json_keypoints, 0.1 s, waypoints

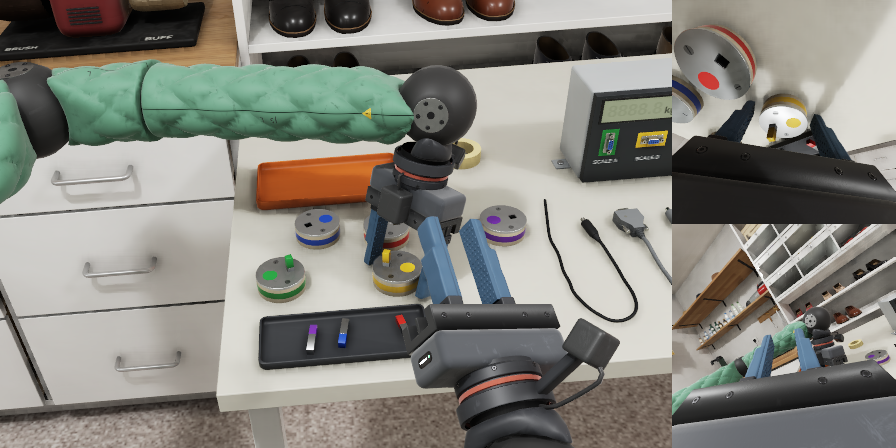R 600 488 223, -22 90 39, 88 35 -33, 30. L 557 692 16, -20 -20 -96, 70 -71 0, 78. Camera 552 14 585, -8 80 -59, 100 6 -5
{"right": {"points": [625.7, 380.7, 176.7, 577.7, 479.3, 231.6, 621.6, 497.0, 215.2]}, "left": {"points": [581.5, 716.2, 130.9, 591.6, 657.6, 15.6, 522.5, 727.4, 15.9]}}

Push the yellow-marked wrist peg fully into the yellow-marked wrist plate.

{"right": {"points": [620.8, 382.7, 176.6, 569.9, 480.0, 231.0, 612.1, 499.6, 212.4]}, "left": {"points": [581.0, 716.4, 132.6, 591.3, 657.6, 17.5, 521.7, 726.9, 17.8]}}
